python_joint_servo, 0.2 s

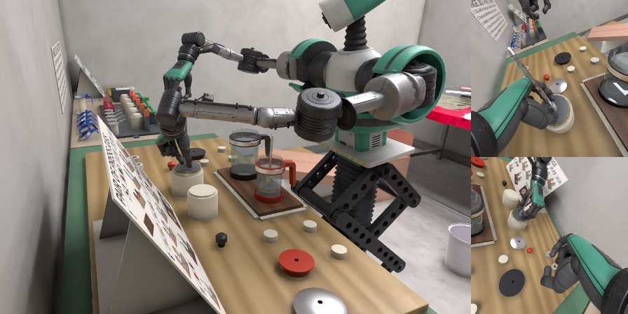R joints 90 74 -67 105 98 -69 -9, 512 -278 224, 0 0 -100, 77 64 0, 11, tips 18 28 107, 17 66 108, 7 43 74, -10 40 66, -21 39 59. L joints 87 7 -72 41 110 -82 -48, 569 -36 111, -30 -4 -95, -10 99 -1, 25, tips 15 -27 124, 23 -66 125, 6 -68 126, -10 -41 65, -22 -40 59. Torso joints 233. Base. Camera 799 831 466, -38 -85 -36, -92 40 1
right.servo_j([1.578, 1.293, -1.166, 1.838, 1.710, -1.210, -0.156])
right.gripper.move(0.011)
right.move_thumb(0.018, 0.028, 0.107)
right.move_index(0.017, 0.066, 0.108)
right.move_middle(0.007, 0.043, 0.074)
right.move_ring(-0.010, 0.040, 0.066)
right.move_little(-0.021, 0.039, 0.059)
left.servo_j([1.523, 0.119, -1.253, 0.719, 1.915, -1.427, -0.834])
left.gripper.move(0.025)
left.move_thumb(0.015, -0.027, 0.124)
left.move_index(0.023, -0.066, 0.125)
left.move_middle(0.006, -0.068, 0.126)
left.move_ring(-0.010, -0.041, 0.065)
left.move_little(-0.022, -0.040, 0.059)
torso.move(0.233)
base.move(0.000, 0.000, 0.000)

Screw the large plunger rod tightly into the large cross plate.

right.gripper.move(0.012)
right.move_thumb(0.017, 0.028, 0.106)
right.move_index(0.018, 0.066, 0.107)
left.servo_j([1.523, 0.132, -1.252, 0.744, 1.914, -1.429, -0.820])
left.gripper.move(0.026)
left.move_thumb(0.014, -0.027, 0.124)
left.move_index(0.023, -0.067, 0.125)
left.move_middle(0.007, -0.069, 0.126)
left.move_ring(-0.010, -0.040, 0.066)
left.move_little(-0.021, -0.040, 0.059)
